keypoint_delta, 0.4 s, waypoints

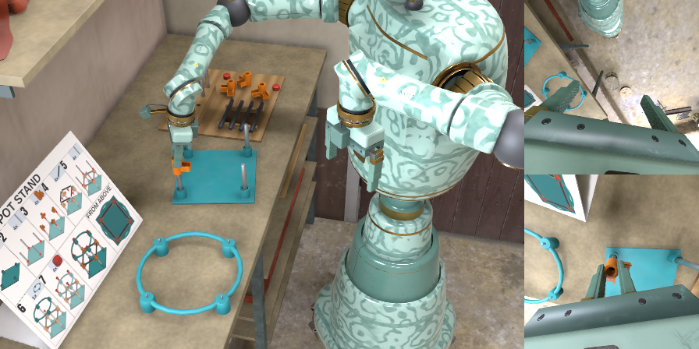R -257 1089 1308, -18 98 -5, -23 1 97, 21. L 143 848 978, -1 100 0, 57 0 -82, 110. Base. Camera 1228, -2 66 75, 100 4 0

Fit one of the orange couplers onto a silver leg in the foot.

R499501501498501521506501478 L498500500500500500500500500
